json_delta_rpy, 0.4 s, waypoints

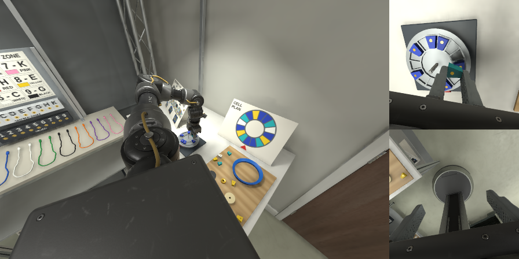R 303 -88 332, 0 0 -100, 0 -100 0, 110. L 324 668 112, 0 14 -99, 6 -99 -14, 24. Base. Head 67 41. Camera 82 78 720, 29 69 -66, 92 -39 0

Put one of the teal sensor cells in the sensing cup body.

{"right": {"position": {"x": 0.6, "y": 0.0, "z": -0.2}}, "left": {"position": {"x": -21.8, "y": 96.8, "z": -10.0}, "rotation": {"roll": 3.8, "pitch": 0.8, "yaw": -5.2}, "grip": 0.16}}
